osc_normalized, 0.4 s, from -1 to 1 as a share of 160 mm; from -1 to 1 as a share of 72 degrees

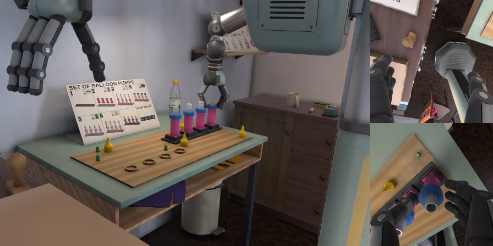R 448 -535 116, 0 -1 -100, -76 -65 1, 48, tips 0 -33 145, 23 31 146, 0 32 147, -23 32 146. L 333 353 323, 0 0 -100, 0 -100 0, 126, tips 0 76 145, 23 -74 147, 0 -74 147, -23 -74 147. Base. Camera -74 724 398, 44 -86 -26, -88 -47 5

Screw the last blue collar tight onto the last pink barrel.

[-0.005, -0.006, 0.001, -0.001, 0.009, 0.536, 0.39, 0.000, 0.031, 0.000, 0.000, -0.024, 0.001, 0.000, -0.028, 0.000, 0.000, -0.024, 0.001, 0.000, 0.000, 0.000, 0.000, 0.000, 0.000, -1.00, 0.000, 0.000, 0.000, 0.000, 0.000, 0.000, 0.000, 0.000, 0.000, 0.000, 0.000, 0.000, 0.000, 0.000, 0.000]
